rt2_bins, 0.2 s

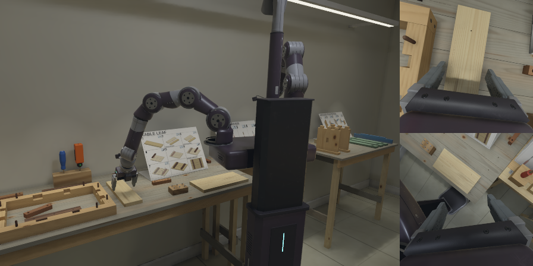R 314 -161 1152, 14 39 -91, 89 -45 -5, 94. L 338 593 867, 45 12 -88, 25 -97 0, 94. Base. Camera -1034 649 1414, 93 -32 -20, -32 -95 2

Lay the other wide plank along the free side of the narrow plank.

0 128 128 128 128 128 128 0 129 129 125 128 128 128 0 128 128 128
